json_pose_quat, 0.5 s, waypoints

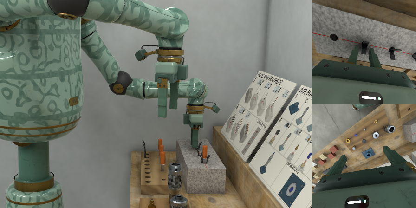R 471 -131 344, 0 0 -100, 0 100 0, 110. L 451 407 112, 1 0 -100, 31 -95 0, 30. Base. Camera 722 -1196 548, -25 95 -17, 96 26 3
{"right": {"position": [0.471, -0.131, 0.344], "rotation": [0.001, 0.000, -1.000, 0.000], "gripper": 0.110}, "left": {"position": [0.451, 0.407, 0.112], "rotation": [0.002, 0.987, 0.158, 0.003], "gripper": 0.030}, "base": [0.000, 0.000, 0.000]}

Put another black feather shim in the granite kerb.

{"left": {"position": [0.398, 0.406, 0.150]}}
